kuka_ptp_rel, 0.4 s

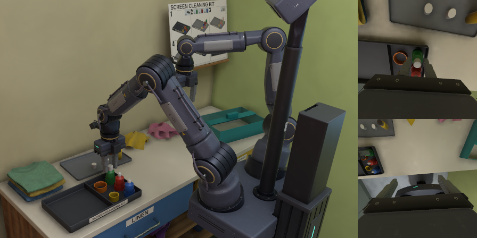R joints -52 27 -10 85 -10 82 45, 376 28 292, 0 0 -100, 0 -100 0, 110. L joints 7 29 -6 101 -23 48 3, 456 315 73, 0 0 -100, 1 -100 0, 34. Torso joints 502. Base. Camera -549 1070 854, 61 -68 -41, -72 -69 7

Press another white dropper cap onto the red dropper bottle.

L: PTP_REL {A1 -0.94, A2 -2.03, A3 0.51, A4 -1.85, A5 0.69, A6 4.12, A7 -0.39}
